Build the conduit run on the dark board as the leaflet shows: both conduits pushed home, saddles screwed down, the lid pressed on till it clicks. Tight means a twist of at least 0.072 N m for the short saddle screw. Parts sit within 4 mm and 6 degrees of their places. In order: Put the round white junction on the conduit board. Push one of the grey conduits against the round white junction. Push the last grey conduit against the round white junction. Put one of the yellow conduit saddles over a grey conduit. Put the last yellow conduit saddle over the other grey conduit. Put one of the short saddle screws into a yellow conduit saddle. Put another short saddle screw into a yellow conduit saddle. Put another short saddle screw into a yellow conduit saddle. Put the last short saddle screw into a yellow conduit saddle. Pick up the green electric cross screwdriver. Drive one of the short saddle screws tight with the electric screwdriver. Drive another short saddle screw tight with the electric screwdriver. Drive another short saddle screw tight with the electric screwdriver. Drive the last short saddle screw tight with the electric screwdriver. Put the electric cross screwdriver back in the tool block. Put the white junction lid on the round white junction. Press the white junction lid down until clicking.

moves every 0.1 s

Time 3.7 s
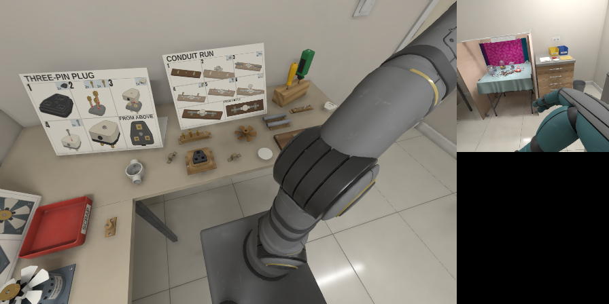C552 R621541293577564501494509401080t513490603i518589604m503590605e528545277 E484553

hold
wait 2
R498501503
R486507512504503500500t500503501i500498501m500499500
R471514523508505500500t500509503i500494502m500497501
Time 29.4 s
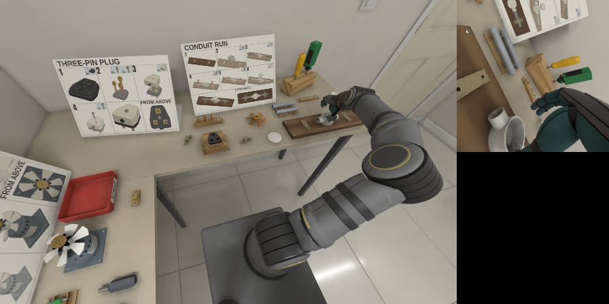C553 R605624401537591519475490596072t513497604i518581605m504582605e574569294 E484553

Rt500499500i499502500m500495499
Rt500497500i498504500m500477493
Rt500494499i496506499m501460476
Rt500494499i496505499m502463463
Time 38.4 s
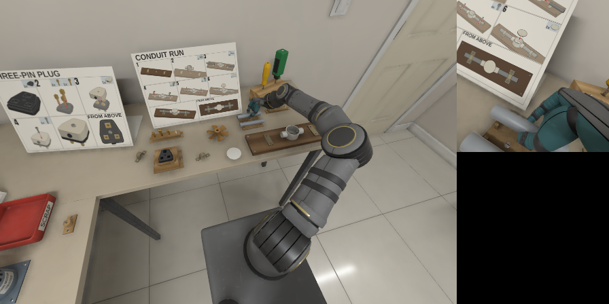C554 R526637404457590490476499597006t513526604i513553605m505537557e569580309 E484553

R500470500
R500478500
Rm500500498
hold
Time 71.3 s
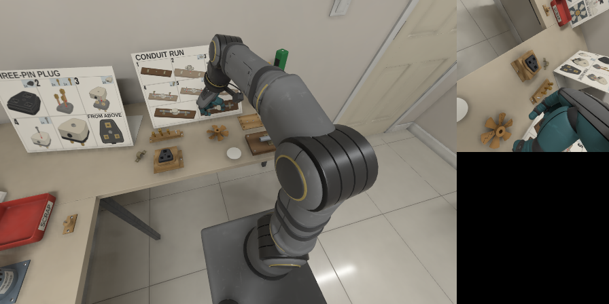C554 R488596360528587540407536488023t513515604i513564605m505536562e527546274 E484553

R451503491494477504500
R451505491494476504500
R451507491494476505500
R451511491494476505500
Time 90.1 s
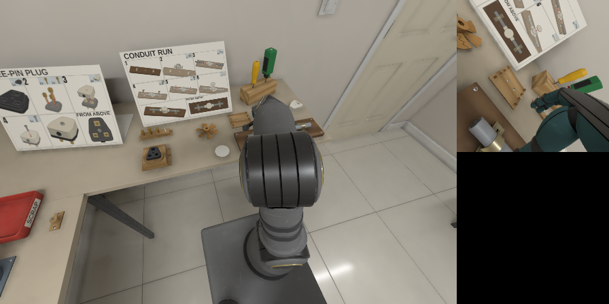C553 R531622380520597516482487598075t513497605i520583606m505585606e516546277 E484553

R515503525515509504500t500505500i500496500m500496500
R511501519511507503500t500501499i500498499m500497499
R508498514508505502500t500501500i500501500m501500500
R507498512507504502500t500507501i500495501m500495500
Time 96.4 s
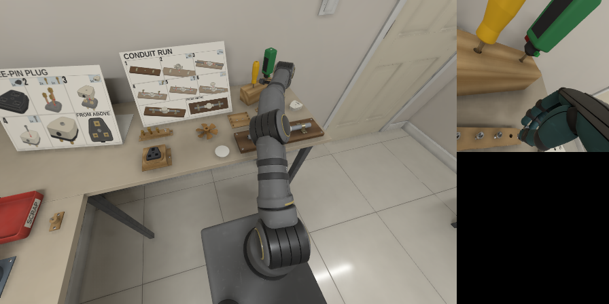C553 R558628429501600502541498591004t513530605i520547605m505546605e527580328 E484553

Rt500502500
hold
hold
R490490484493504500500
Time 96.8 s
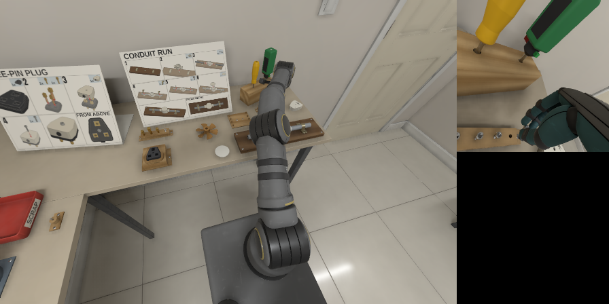C553 R558628429501600502541498591004t513530605i520547605m505547606e527580328 E484553

R480482468487508499500
R470480454483511499500
R467485448482513498500t500500499e462480479
R466492444484514497500
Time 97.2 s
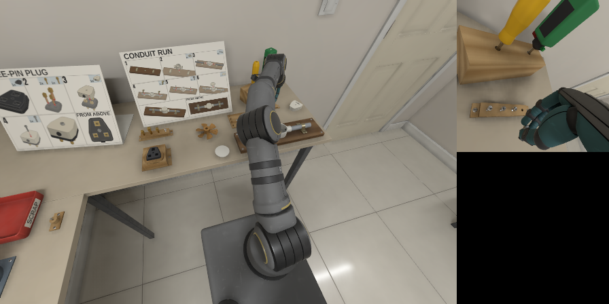C553 R549623414501599484551513585004t513530604i520547605m505547606e518574323 E484553

R465496443488514496500
R465499442493514495500t500501500
R466501443497513494500
R467503445502512495500
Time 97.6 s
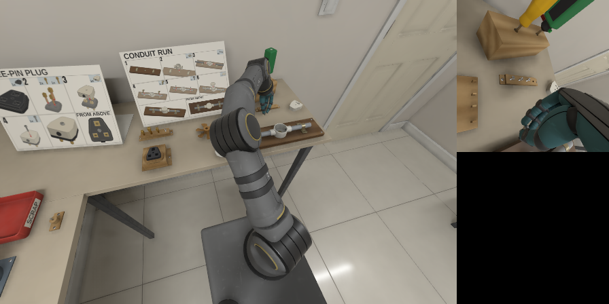C553 R538622395503597477564515575004t513530604i520547605m505547605e504566311 E484553

R470506448506512495500t500502500
R474512453510511497500
R479517460512509498500
R486515473510506499500
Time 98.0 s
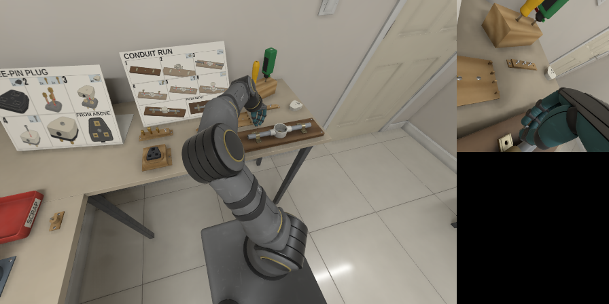C553 R529626381504599489573505568003t513531605i520547605m505547606e494560294 E484553

hold
hold
Rt500501500
R501500500499500500500
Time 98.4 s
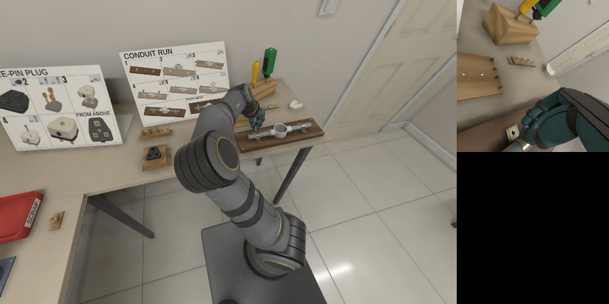C553 R528627379504600492574502567004t513530605i520547605m505547606e492560289 E484553

hold
R501503500
R501508501
R501511501
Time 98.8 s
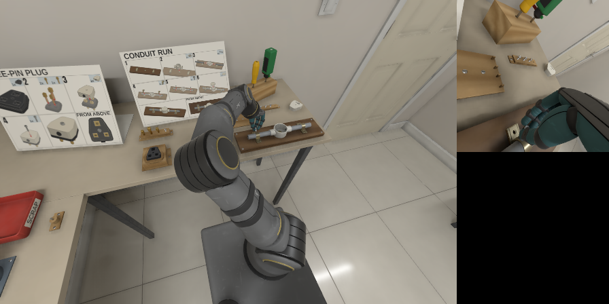C553 R528628379504599491574503567004t513530605i520547605m505547606e492560290 E484553

R501511501
R500509500
R501506500
R501504500
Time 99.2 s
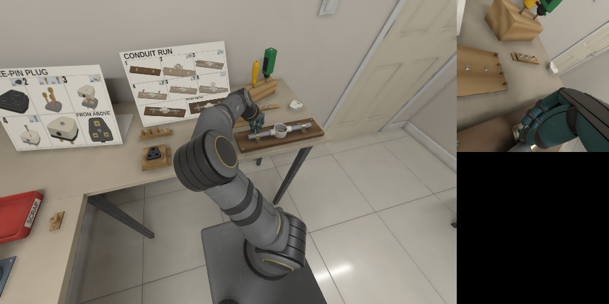C553 R528632379504599491574503567004t513530605i520547605m505547606e491561290 E484553

hold
hold
hold
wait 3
R501501501
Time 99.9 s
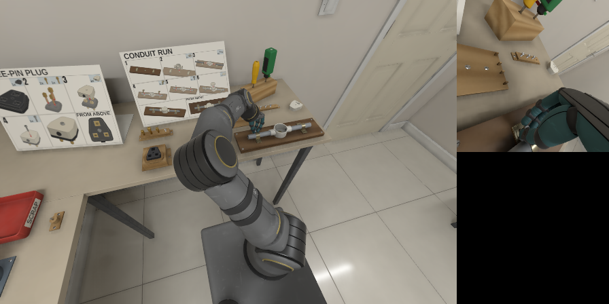C553 R528632379504599491574503567004t513530605i520547605m505547605e491561291 E484553

hold
hold
Rt500501499
hold
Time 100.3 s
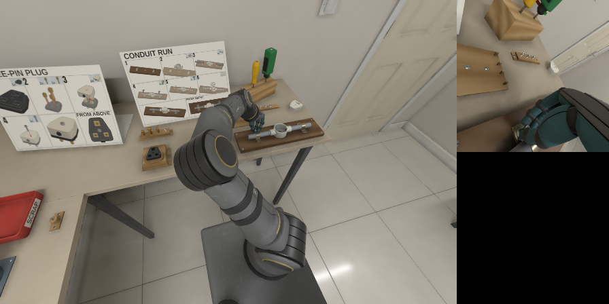C553 R528632379504599491574503567004t513530605i520547605m505547605e491561291 E484553

hold
R500498500
R500497500
hold
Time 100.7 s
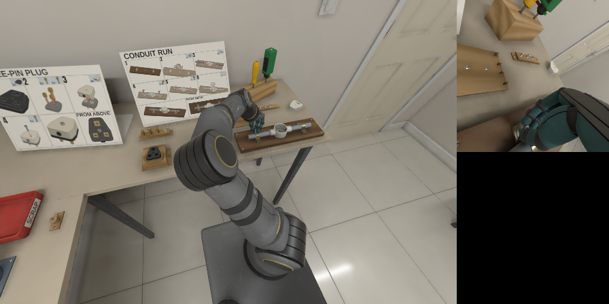C553 R528632379504599491574503567004t513530604i520547605m505547605e491561291 E484553

hold
hold
R500502501
R500503501
R500503500
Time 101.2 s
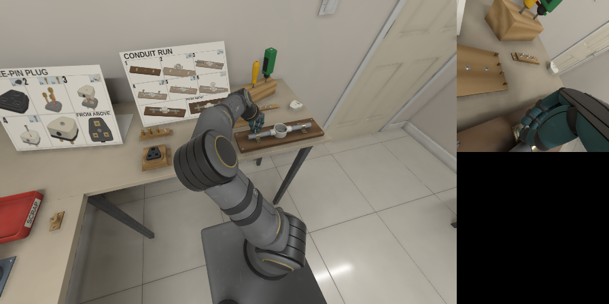C553 R528632379504599491574503567004t513530604i520547605m505547605e491561291 E484553

R501502500
hold
hold
hold
R500501500
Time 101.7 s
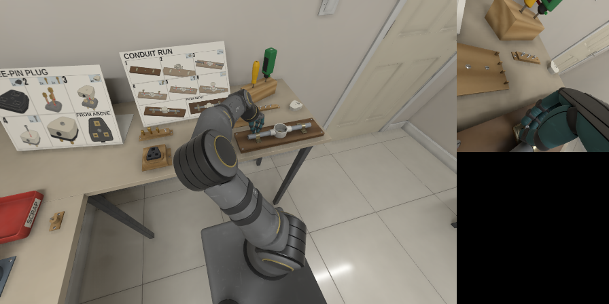C553 R528633379504599491574503567004t513530604i520547605m505547605e491561291 E484553

hold
hold
R500501501
hold
R501500501
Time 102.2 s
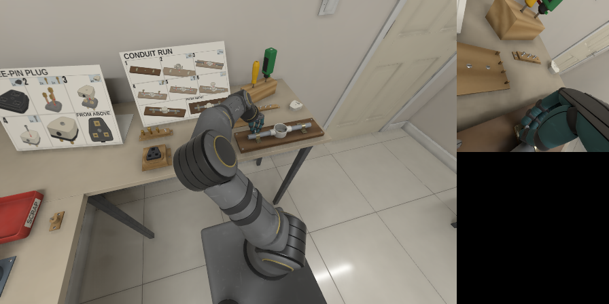C553 R528633379504599491574503567004t513530604i520547605m505547605e491562291 E484553

hold
hold
R501501500t500504499i500498499m500498499
hold
R500502500t500501500i500499500m500499500
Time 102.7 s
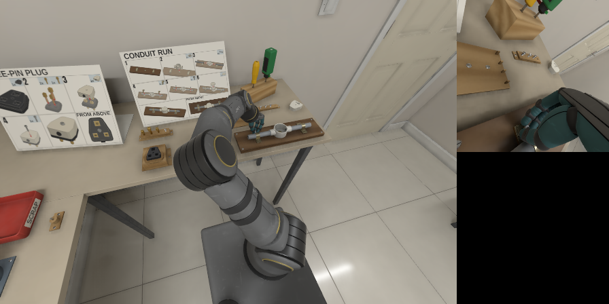C553 R528633379504599491574503567002t513531604i520546605m505546605e491562291 E484553

Rt500499500i500501500m500501500
Rt500498500i500502500m500502500
Rt500497500i500503500m500503500
Rt500497500i500504500m500503500
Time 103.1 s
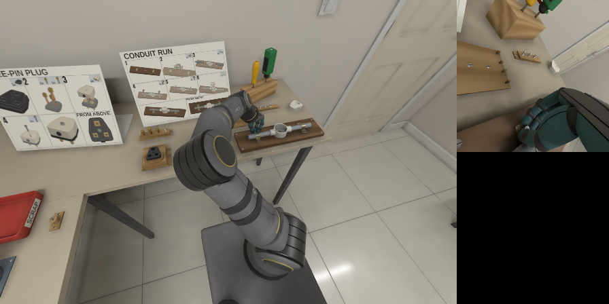C553 R528634379504599491574503567007t513529604i520548605m505549605e491562291 E484553

Rt500497500m500503500
Ri500503500m500503500
R501499501t500499500
R501495501
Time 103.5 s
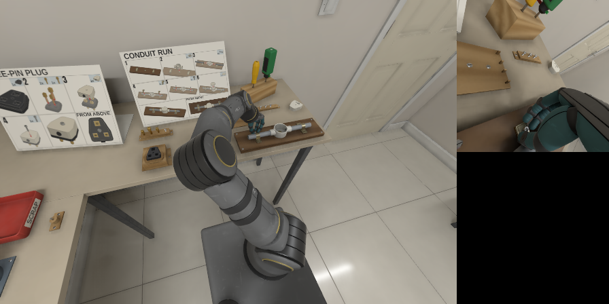C553 R528633379504599491574503567013t513526604i520552605m505552605e491562291 E484553

R500491501
R500485501
R500481500
R501475500
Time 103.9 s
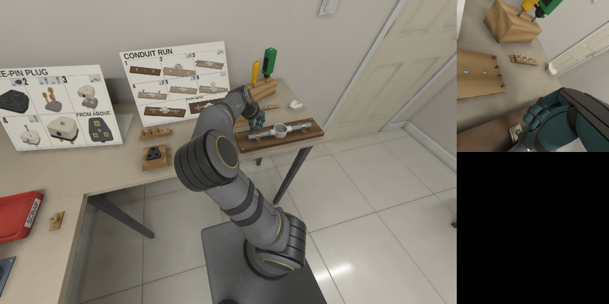C553 R528629379504600491574503567013t513526604i520552605m505552605e492561290 E484553

R501473500
R501479500
hold
hold
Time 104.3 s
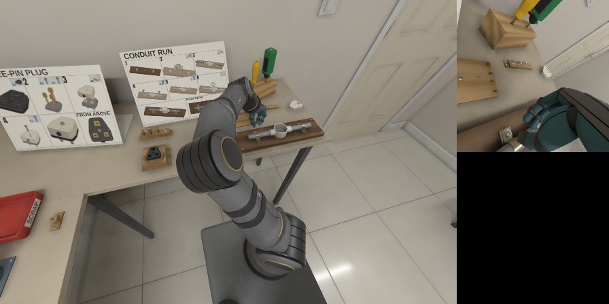C553 R528622379504600491574503567013t513526604i520552605m505552605e493559288 E484553

hold
hold
R510501519501495501500t500499500i500501500m500501500
R519502538502491501500
R527503553503487502500
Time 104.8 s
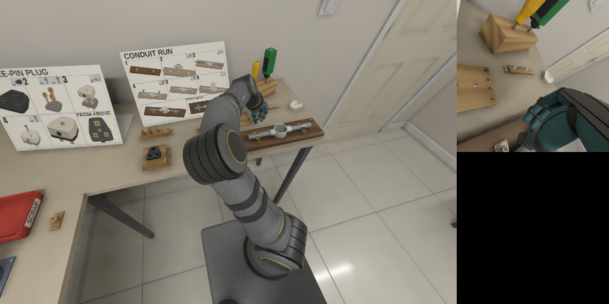C553 R531623386504600492570503571014t513526604i520553605m505553605e495559292 E484553

R529504558503486502500
R530503559504486502500
R531503559504486502500
R531504560505485502500
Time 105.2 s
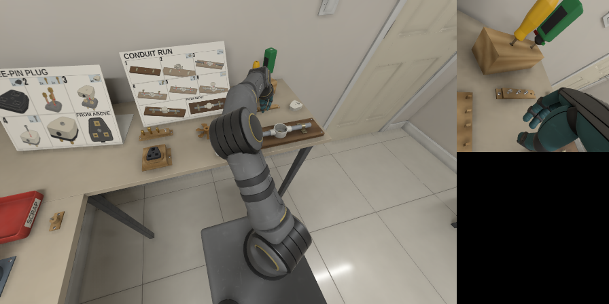C553 R541624405503600495558502581015t513526604i520553605m505553605e504563307 E484553

R531504559505485503500
R530504560505485503500
R529503556505486502500
R521503540
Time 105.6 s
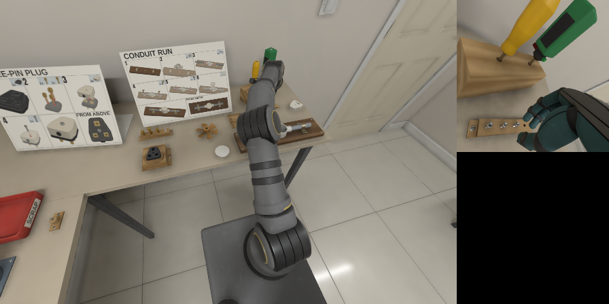C553 R550625424502600500544499590015t513526604i520553605m505553605e518572322 E484553

R513502522
R504501508501498501500
hold
hold
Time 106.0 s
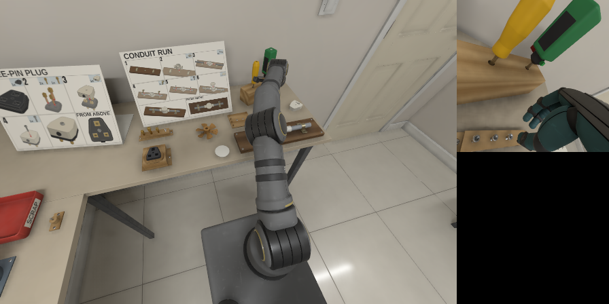C553 R552626427501600501541499591015t513526604i520553605m505553605e523577326 E484553

hold
hold
R501511499501500500500
R501522499
R500528499
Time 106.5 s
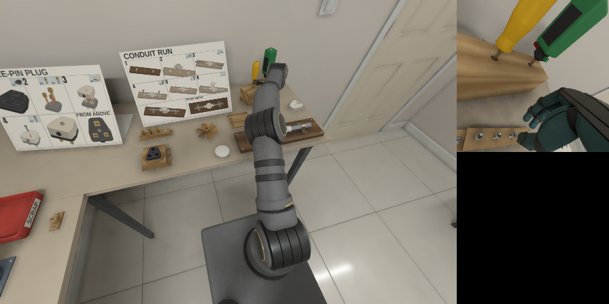C553 R552630427501600502541498591015t513526604i520553605m505553605e523577326 E484553

R500525499
R500519500
R500513500
R500508500
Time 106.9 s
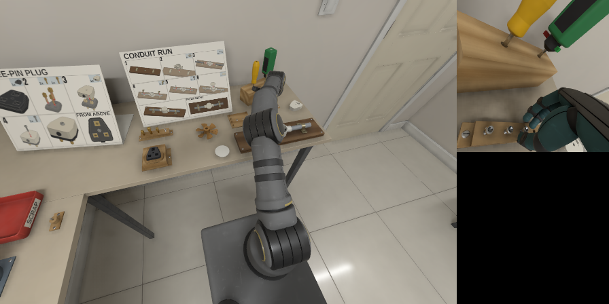C553 R552636427501600502541498591015t513526604i520553605m505553605e522579326 E484553

hold
hold
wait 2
Rt500504500i500495500m500494500
hold
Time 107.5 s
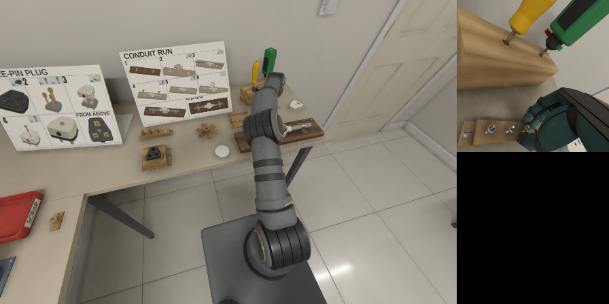C553 R552637427501600502541498591013t513526604i520552605m505552606e522579327 E484553

Rt500504500i500495500
Rt500501500i499499500m500499499
Ri499499500m500499500
Rt500501500
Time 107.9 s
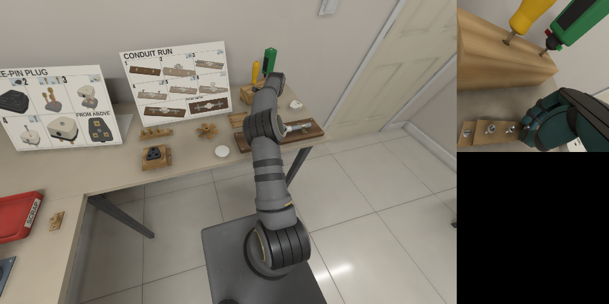C553 R552637427501600502541498591006t513529604i520548605m505548605e522579327 E484553

R500498500m500499500
R500496500
R500492500i500499500m500498500
R500488500
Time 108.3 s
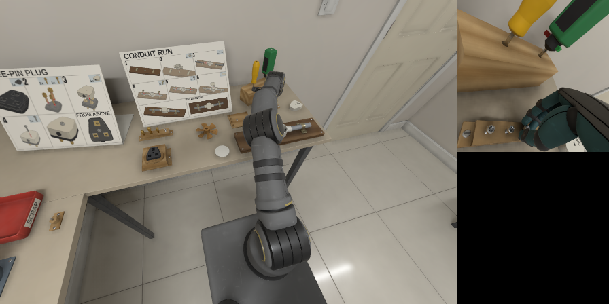C553 R552636427501600502541498591005t513530604i519547605m505547606e522578326 E484553

R501483500t500501500
R501477500t500502500m500499499e500497498
R501478500i500499500m500499499
hold
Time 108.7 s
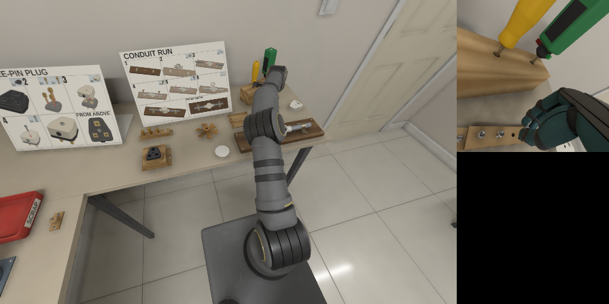C553 R552629427501600502541498591004t513530605i520547606m505546605e522577326 E484553

hold
hold
R500499500
hold
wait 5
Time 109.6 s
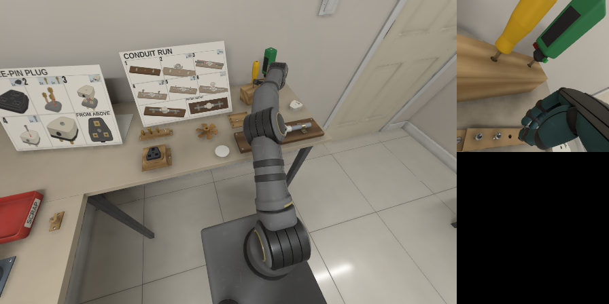C553 R552628427501600502541498591004t513530605i520547606m505546605e522577326 E484553

R495491487496507501500
R491484474493514501500
R487481464491520501500
R486484460490522500500
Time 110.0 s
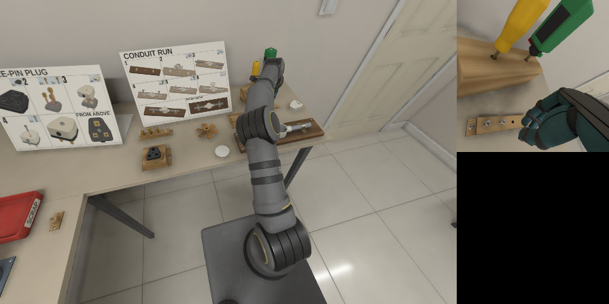C553 R549624419499600495554504584004t513530605i520547606m506546605e518574323 E484553

R486490460491523500500
R486495460491523499500
R486497459493523498500
R486499459494523497500
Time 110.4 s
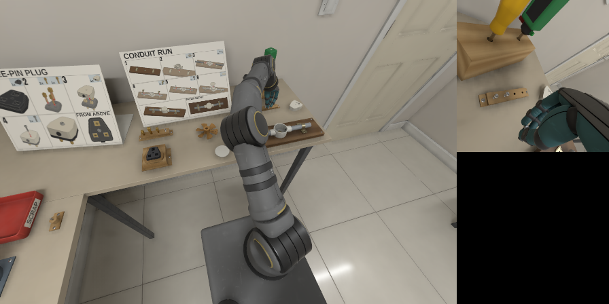C553 R544622406498599487574510567004t513530605i520547606m506546605e509570317 E484553

R486499459497523497500
R487500459499523497500
R487500459501523497500e470495474
R486499459503523496500
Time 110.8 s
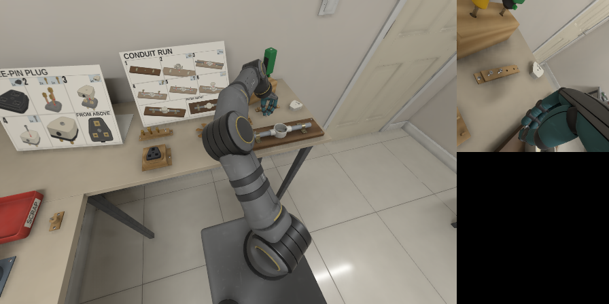C553 R540622394497599487587509548004t513530605i520547606m506546605e500567309 E484553

R486500458505523496500
R486500458507523497500
R486503457509523498500
R486506457511523498500
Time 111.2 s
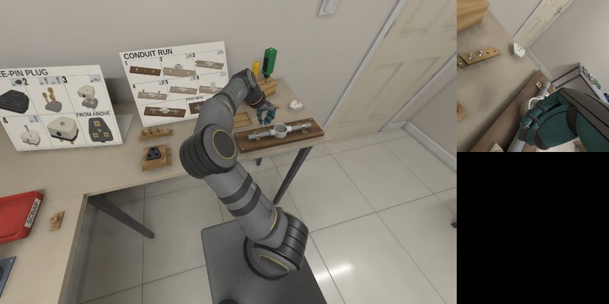C553 R535622379498600497598503522004t513530605i520547606m506546605e491566299 E484553

R487514459512522499500
R489518463512520500500
R493515474509514500500
hold
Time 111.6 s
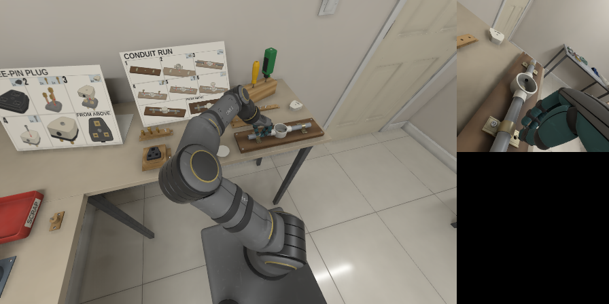C553 R531627369499600509600501503004t513530605i520547606m506546605e484567287 E484553

R499503496501503500500
hold
hold
hold
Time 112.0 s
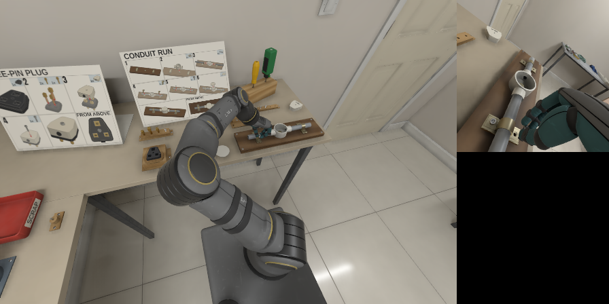C553 R531628368499599510600501500004t513530605i520547606m506546605e483567286 E484553

R501505500
R501509501
R501511501
R500510501
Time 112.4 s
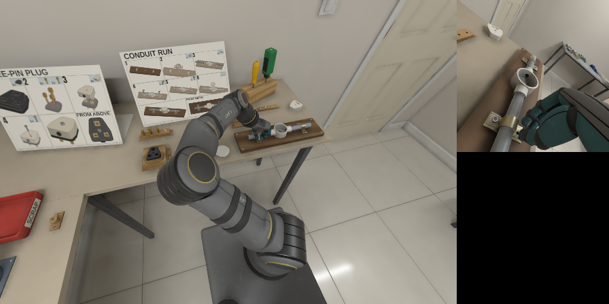C553 R531630368499599510600501500004t513530605i520547606m506546605e483568287 E484553

R500507501
R500505500
R501503500
hold
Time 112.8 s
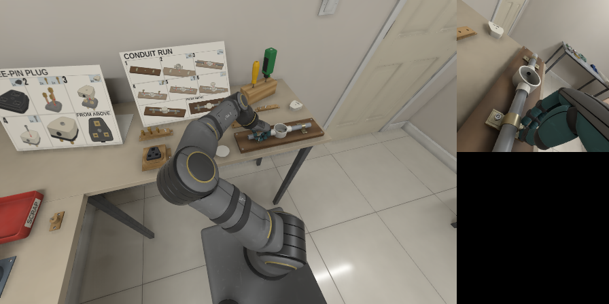C553 R531632368499599510600501500004t513530605i520547606m506546605e483568287 E484553

hold
hold
hold
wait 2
R500501501
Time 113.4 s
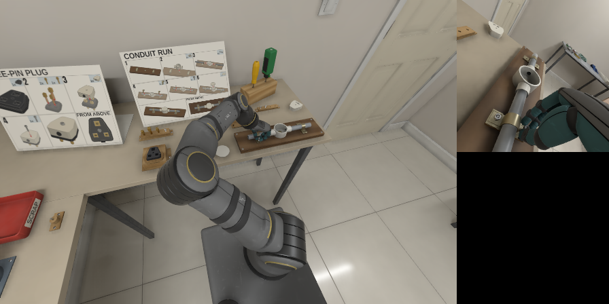C553 R531632368499599510600501500004t513530605i520547606m506546605e483568287 E484553

hold
hold
R501501500
hold
